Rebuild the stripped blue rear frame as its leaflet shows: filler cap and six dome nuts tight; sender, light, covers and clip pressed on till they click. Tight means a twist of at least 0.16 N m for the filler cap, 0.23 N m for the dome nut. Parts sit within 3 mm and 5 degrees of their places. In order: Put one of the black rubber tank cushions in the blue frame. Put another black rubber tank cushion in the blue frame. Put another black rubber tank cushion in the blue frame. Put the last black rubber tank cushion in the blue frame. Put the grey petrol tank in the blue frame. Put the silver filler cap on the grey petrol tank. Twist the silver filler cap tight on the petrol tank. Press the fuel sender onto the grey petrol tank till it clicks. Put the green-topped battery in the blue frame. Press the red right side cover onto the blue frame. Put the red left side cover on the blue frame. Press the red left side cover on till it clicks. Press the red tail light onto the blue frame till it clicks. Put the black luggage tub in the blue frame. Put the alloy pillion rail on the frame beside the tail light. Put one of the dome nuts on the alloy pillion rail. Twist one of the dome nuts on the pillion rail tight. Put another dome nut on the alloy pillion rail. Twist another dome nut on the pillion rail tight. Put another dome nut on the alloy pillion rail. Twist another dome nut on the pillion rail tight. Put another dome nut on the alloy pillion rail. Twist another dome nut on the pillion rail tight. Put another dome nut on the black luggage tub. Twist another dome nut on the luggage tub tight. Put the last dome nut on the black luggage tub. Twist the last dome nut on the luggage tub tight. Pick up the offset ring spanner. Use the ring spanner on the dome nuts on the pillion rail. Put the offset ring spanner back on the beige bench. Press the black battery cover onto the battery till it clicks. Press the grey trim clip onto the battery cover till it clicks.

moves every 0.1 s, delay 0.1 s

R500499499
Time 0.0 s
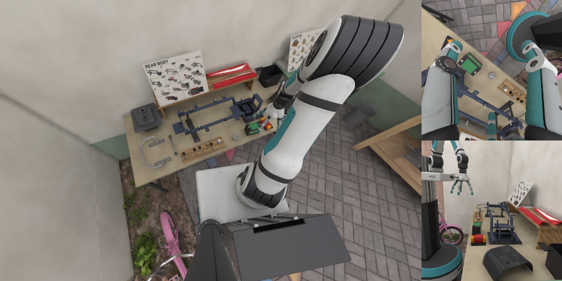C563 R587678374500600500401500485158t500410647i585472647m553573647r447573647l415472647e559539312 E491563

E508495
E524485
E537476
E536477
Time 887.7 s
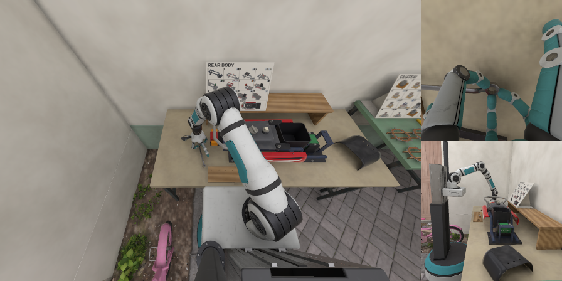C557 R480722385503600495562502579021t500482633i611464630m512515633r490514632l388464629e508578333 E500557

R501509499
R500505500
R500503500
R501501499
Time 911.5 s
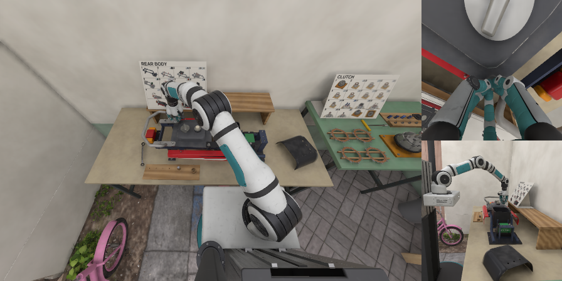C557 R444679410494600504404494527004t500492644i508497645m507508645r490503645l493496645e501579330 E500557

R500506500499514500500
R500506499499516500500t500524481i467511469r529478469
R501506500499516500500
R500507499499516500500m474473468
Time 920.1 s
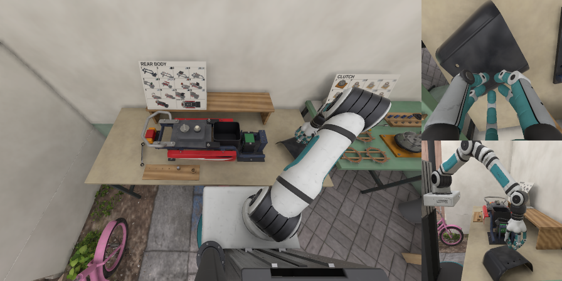C557 R649694378500600500466500594037t500473650i525492650m515521650r485521649l476492649e595569318 E500557

Rt500435477i568478476m542558476r458558476l431478476
Rt500460478i541487477m526535477r474535477l458487477
hold
Ri507498494
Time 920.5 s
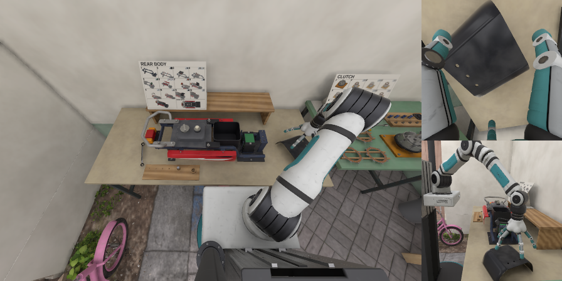C557 R649694378500600500466500594158t500392635i606466634m565590634r435590634l394466634e595568318 E500557

Rt500494494l498499498
Rt500499498
R499499499
R499504499
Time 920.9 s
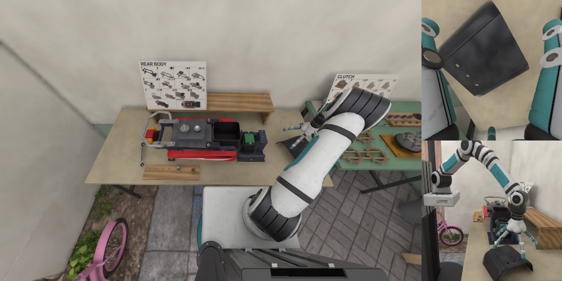C557 R649694378500600500466500594158t500382627i612464629m569595629r430596629l388464629e595568318 E500557

R499509499
R499513499
R499513499
R499510499
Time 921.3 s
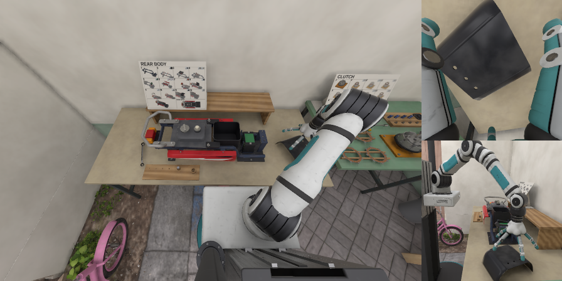C557 R649698378500600500466500594158t500383627i612464629m569595629r430596629l388464629e596571319 E500557

R499507499
hold
hold
hold
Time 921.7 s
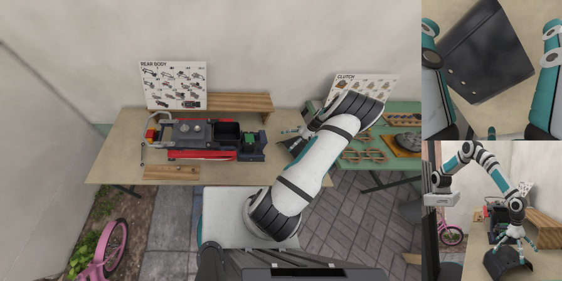C557 R649701378500600500466500594158t500383627i612464629m569595629r430596629l388464629e597573320 E500557

R500499499
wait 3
Ri496501503m499500500r501499501l504501503
Ri494502505l506502505
Rl506502505
Ri495502504l505502504
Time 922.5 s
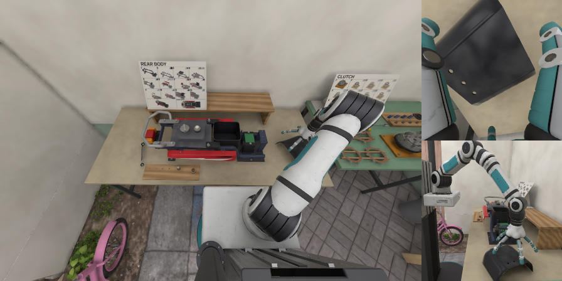C557 R649701378500600500466500594158t500383627i608465632m568594630r431595629l392465632e597573320 E500557

Ri495502504m501501499l505502504
Ri495501503l505501503
Ri495501503l505501503
Ri496501503l504501503
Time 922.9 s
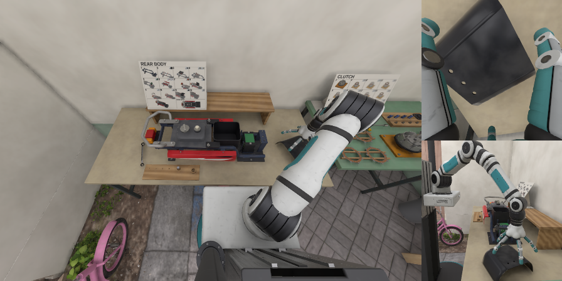C557 R649701378500600500466500594158t500383627i602467637m568594630r431595629l398467636e597573320 E500557

hold
Ri497501502l503501502
Rl502501502
hold
Rt500499500
R500501498
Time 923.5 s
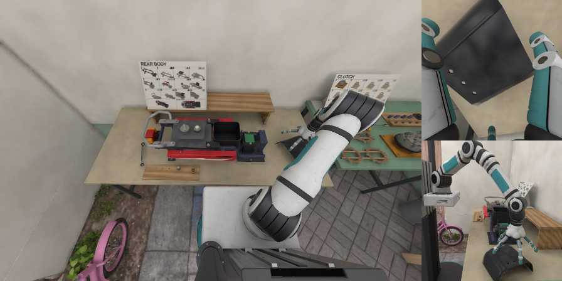C557 R649701378500600500466500594158t500383627i597468640m568594630r431595629l402468640e597573320 E500557

R500503496t500499500
R500507497
R500510498
R500511499
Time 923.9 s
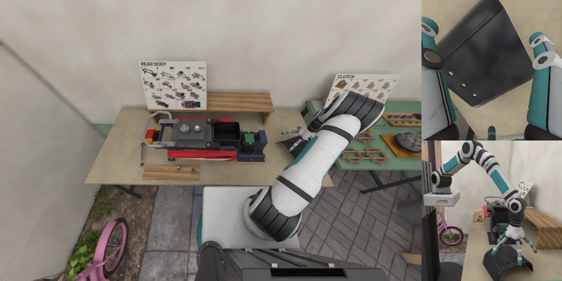C557 R649703377500600500466500594158t500381627i597468640m568594630r431595629l402468640e597573320 E500557

R499509499
R499505499
R499503499
hold
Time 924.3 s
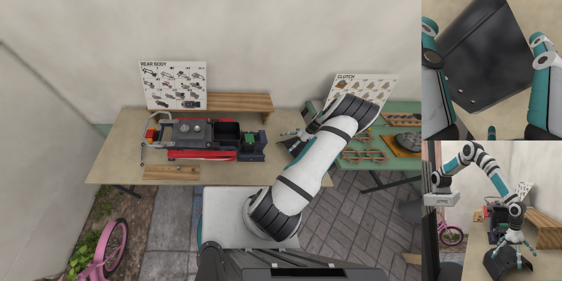C557 R649707377500600500466500594158t500381627i597468640m568594630r431595629l402468640e598576321 E500557

hold
hold
Ri487504507l513504506
Ri483506508l515505507
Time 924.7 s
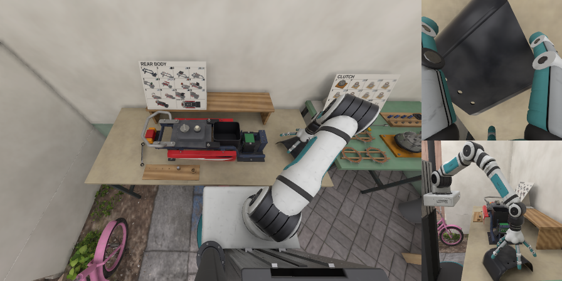C557 R649708377500600500466500594158t500381627i597468640m568594630r431595629l402468640e599576321 E500557

Ri497501502l517506508
Ri490503504l518505507
Ri489502504l517503506
Ri486503506l513501505
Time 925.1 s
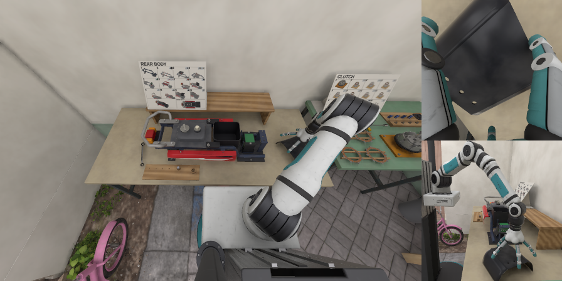C557 R649708377500600500466500594158t500381627i596471641m568594630r431595629l409472644e598576321 E500557

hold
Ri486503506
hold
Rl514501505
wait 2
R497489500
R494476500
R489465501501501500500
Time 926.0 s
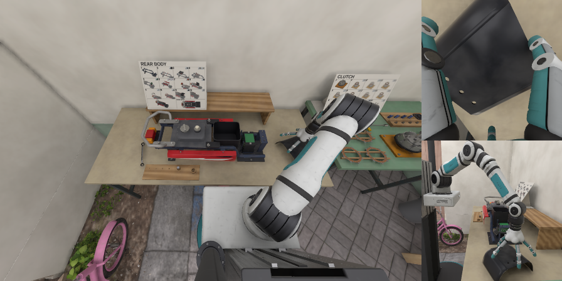C557 R649707377500600500466500594158t500381627i595472641m568594630r431595629l409472644e598575321 E500557

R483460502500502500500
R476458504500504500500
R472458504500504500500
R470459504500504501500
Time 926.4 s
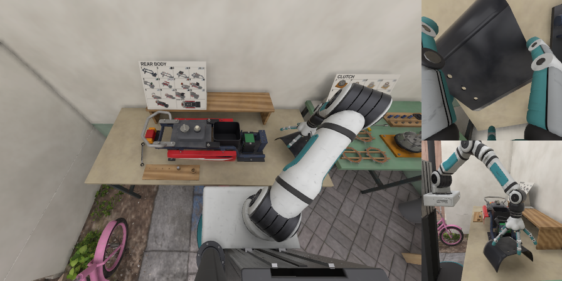C557 R642691378500600501469499595158t500381627i588473645m568594630r431595629l416472646e591564317 E500557

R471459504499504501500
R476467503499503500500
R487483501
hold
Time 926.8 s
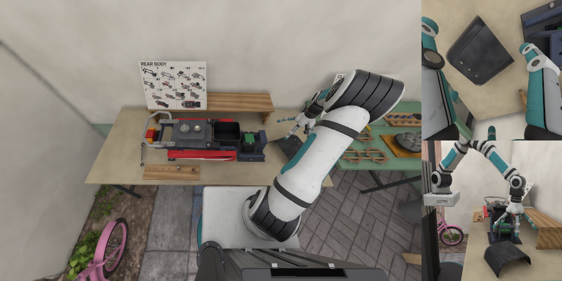C557 R631675380500600500474500597158t500381627i582474647m568594630r431595629l422473649e582553313 E500557

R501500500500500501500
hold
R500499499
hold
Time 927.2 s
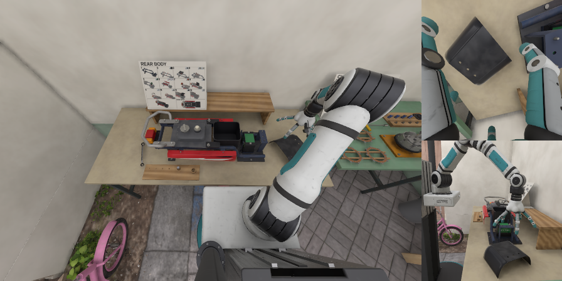C557 R630674381500600500475500597158t500381627i582474647m568594630r431595629l422473649e581553313 E500557

R503507499500499500500
R507519499500497500500
R512530498500495500500
R514536497500494500500
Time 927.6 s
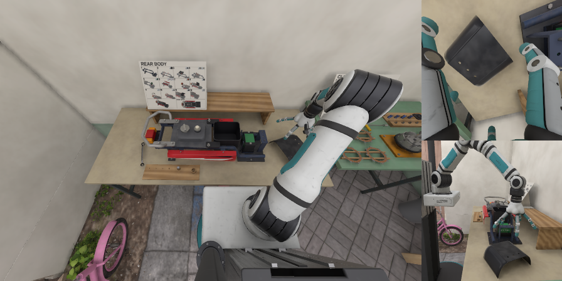C557 R632678381500600500473500596158t500381627i582474647m568594630r431595629l422473649e583555314 E500557

R513536497501494500500
R509532498501495499500
R505525498
R502519499
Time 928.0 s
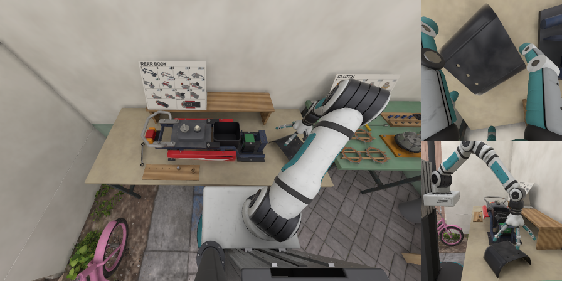C557 R637693380499600500465500594158t500381627i582474647m568594630r431595629l422473649e589564319 E500557

R500513499500500500500
R500509499
R499506499
hold
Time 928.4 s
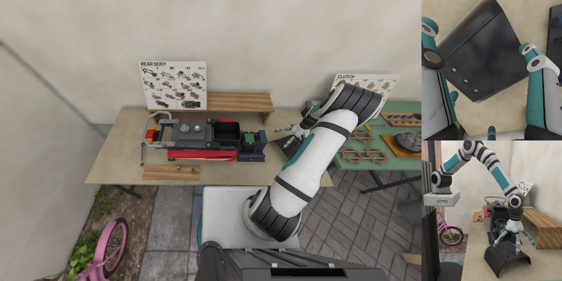C557 R637700380500600500464500593158t500381627i582474647m568594630r431595629l422473649e591568321 E500557

hold
hold
hold
Ri511496496l485497494
Ri514495494l482496492
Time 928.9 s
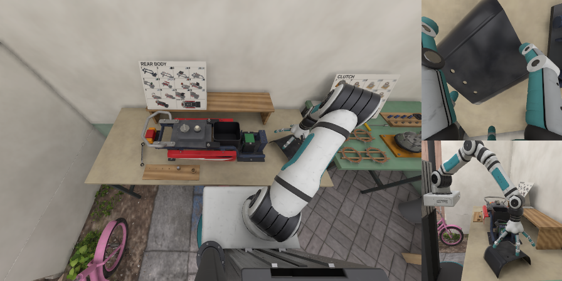C557 R637700380500600500464500593158t500381627i582474647m568594630r431595629l421473648e591568321 E500557

Ri513495494l484496492
hold
Rl496499498
hold
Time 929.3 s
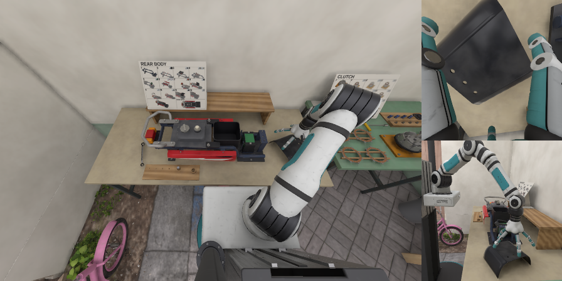C557 R637700380500600500464500593158t500381627i597468641m568594630r431595629l403468640e591568321 E500557

Ri501500499
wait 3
R500503498
R500508498
R499511498
R499511499
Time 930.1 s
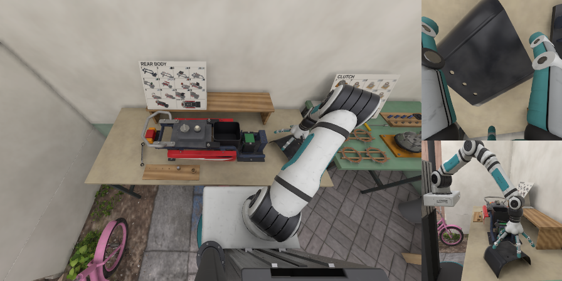C557 R638702380500600500464500593158t500381627i597468640m568594630r431595629l402468640e592569322 E500557

R499511499
R500509499
R500506499
R499503499
